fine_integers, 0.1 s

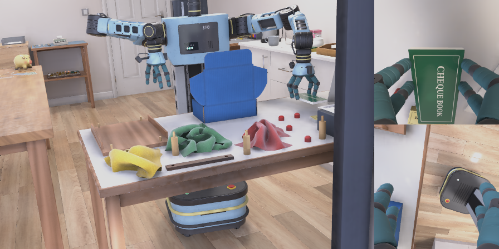R 393 -244 141, 0 0 -100, -93 -36 0, 112, tips 19 -66 131, 19 66 131, -19 66 131, -19 -66 131. L 577 333 65, 0 0 -100, -19 98 0, 64, tips 19 39 131, 19 -40 131, -19 -40 131, -19 40 131. Base. Camera 2247 -413 491, -95 14 -28, 17 98 -7
39252,-24384,14120,-25870,17806,58,11170,1864,-6607,13114,1857,6596,13127,-1857,6628,13079,-1857,-6601,13098,57691,33297,6532,-3052,31250,-44,6360,1870,3943,13087,1857,-4036,13113,-1857,-4008,13116,-1857,3978,13111,0,0,0

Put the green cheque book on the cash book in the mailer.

39234,-24403,14124,-25861,17800,55,11170,1864,-6523,13100,1857,6630,13053,-1857,6620,13086,-1857,-6578,13060,56169,32429,11473,1328,31384,-48,4891,1866,1762,12724,1857,-663,12331,-1857,-466,12305,-1857,673,12332,-3,0,0
